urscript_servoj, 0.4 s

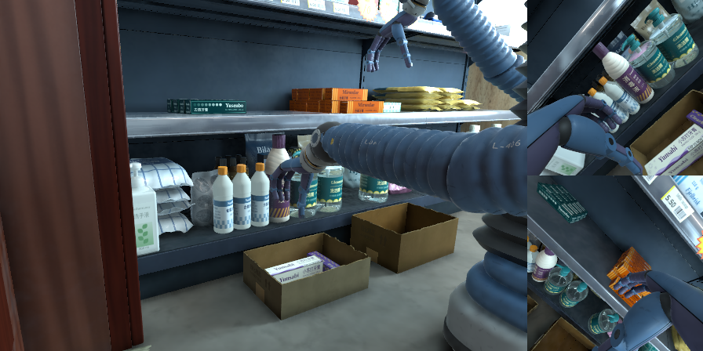R joints 49 16 -43 126 10 -111 48, 632 -16 628, 0 0 -100, 100 0 0, 116, tips 15 -27 139, 23 111 142, 6 111 142, -11 112 137. L joints -1 23 -4 109 6 -38 18, 588 354 265, 27 0 -96, -96 1 -27, 66, tips 15 1 145, 23 -79 142, 6 -81 142, -10 -83 137. Torso joints 137. Camera -87 844 530, 84 -50 -22, -51 -86 1
servoj([0.8540, 0.2873, -0.7480, 2.1917, 0.1679, -1.9343, 0.8395]) # right
rq_move(0) # right
set_thumb([0.015, -0.027, 0.139]) # right
set_index([0.023, 0.111, 0.142]) # right
set_middle([0.006, 0.111, 0.142]) # right
set_ring([-0.011, 0.112, 0.137]) # right
servoj([-0.0126, 0.4041, -0.0776, 1.9019, 0.1096, -0.6566, 0.3089]) # left
rq_move(109) # left
set_thumb([0.015, 0.001, 0.145]) # left
set_index([0.023, -0.079, 0.142]) # left
set_middle([0.006, -0.081, 0.142]) # left
set_ring([-0.010, -0.083, 0.137]) # left
set_torso([0.137])

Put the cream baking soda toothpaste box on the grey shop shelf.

servoj([0.0674, 0.2931, -0.1092, 1.6483, 0.0132, -0.4292, 0.2873]) # left
rq_move(135) # left
set_thumb([0.015, -0.011, 0.146]) # left
set_index([0.022, -0.072, 0.141]) # left
set_middle([0.006, -0.077, 0.141]) # left
